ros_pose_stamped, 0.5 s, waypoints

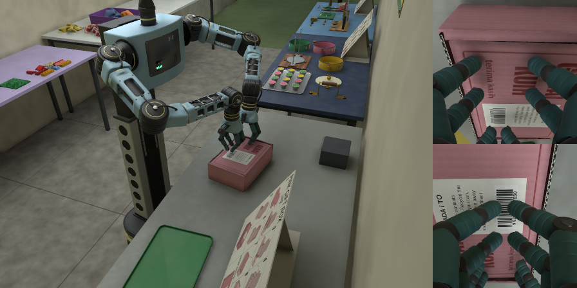R 441 -18 117, 1 0 -100, -100 -3 -1, 5, tips 19 -11 131, 19 10 131, -19 10 131, -19 -10 131. L 445 84 96, 3 -24 -97, 100 4 3, 43, tips 19 29 131, 19 -30 131, -19 -30 131, -19 30 131. Base. Camera 1048 -997 919, -47 68 -57, 83 56 -3
right_pose: {position: {x: 0.4409, y: -0.0177, z: 0.1166}, orientation: {x: -0.718, y: 0.696, z: -0.002, w: 0.002}}
right_gripper: {position: 0.0049}
right_thumb: {thumb_x: 0.0185, thumb_y: -0.0106, thumb_z: 0.1310}
right_index: {index_x: 0.0186, index_y: 0.0104, index_z: 0.1307}
right_middle: {middle_x: -0.0186, middle_y: 0.0105, middle_z: 0.1309}
right_ring: {ring_x: -0.0186, ring_y: -0.0103, ring_z: 0.1306}
left_pose: {position: {x: 0.4452, y: 0.0839, z: 0.0963}, orientation: {x: 0.690, y: 0.714, z: -0.073, w: 0.095}}
left_gripper: {position: 0.0430}
left_thumb: {thumb_x: 0.0185, thumb_y: 0.0291, thumb_z: 0.1309}
left_index: {index_x: 0.0186, index_y: -0.0301, index_z: 0.1311}
left_middle: {middle_x: -0.0186, middle_y: -0.0302, middle_z: 0.1310}
left_ring: {ring_x: -0.0186, ring_y: 0.0302, ring_z: 0.1313}
base: {forward: 0.0000, left: 0.0000, turn_left: 0.000}

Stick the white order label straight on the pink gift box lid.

right_pose: {position: {x: 0.4312, y: -0.0820, z: 0.1467}, orientation: {x: -0.718, y: 0.695, z: -0.027, w: 0.028}}
right_gripper: {position: 0.0570}
right_thumb: {thumb_x: 0.0185, thumb_y: -0.0370, thumb_z: 0.1311}
right_index: {index_x: 0.0186, index_y: 0.0378, index_z: 0.1308}
right_middle: {middle_x: -0.0186, middle_y: 0.0379, middle_z: 0.1310}
right_ring: {ring_x: -0.0186, ring_y: -0.0380, ring_z: 0.1308}
left_pose: {position: {x: 0.4391, y: 0.0942, z: 0.1337}, orientation: {x: 0.693, y: 0.713, z: -0.048, w: 0.089}}
left_gripper: {position: 0.0682}
left_thumb: {thumb_x: 0.0187, thumb_y: 0.0462, thumb_z: 0.1305}
left_index: {index_x: 0.0186, index_y: -0.0372, index_z: 0.1311}
left_middle: {middle_x: -0.0186, middle_y: -0.0382, middle_z: 0.1311}
left_ring: {ring_x: -0.0186, ring_y: 0.0382, ring_z: 0.1313}
base: {forward: 0.0003, left: 0.0000, turn_left: 0.000}
